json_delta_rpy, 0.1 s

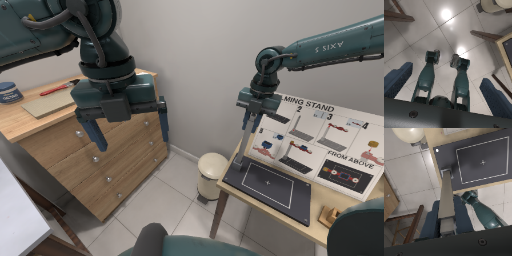R 444 -290 1019, -5 5 -100, -72 -70 0, 19. L 349 45 1126, 0 0 -100, 0 -100 0, 110. Base. Camera 112 -19 1337, 75 -17 -64, -22 -97 0

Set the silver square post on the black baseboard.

{"right": {"position": {"x": 0.1, "y": 0.2, "z": -5.8}, "grip": 0.00}}
